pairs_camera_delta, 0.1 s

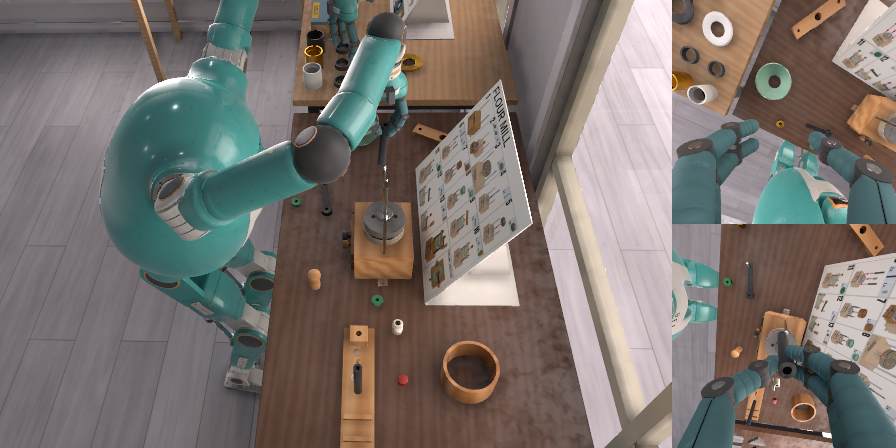R 103 -206 1259, 4 62 78, 97 -21 11, 4, tips 0 -12 144, 12 9 146, -12 10 146. L 24 -443 1462, 4 62 78, 40 71 -58, 54, tips 0 36 145, 12 -35 146, -12 -35 147. Base. Camera 1221, -3 -62 -79

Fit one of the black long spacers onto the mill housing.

R: position x=+2 y=+2 z=+3 rotation rx=+0.2 ry=+1.4 rz=-1.1 grip=-4 thumb thumb_x=+0 thumb_y=+23 thumb_z=-14 index index_x=+0 index_y=-18 index_z=-10 middle middle_x=+0 middle_y=-20 middle_z=-10 | L: position x=+0 y=+0 z=+0 grip=+1 thumb thumb_x=+0 thumb_y=+1 thumb_z=+0 index index_x=+0 index_y=+0 index_z=+0 middle middle_x=+0 middle_y=+0 middle_z=+0 | base forward=+0 left=+0 turn_left=+0.0
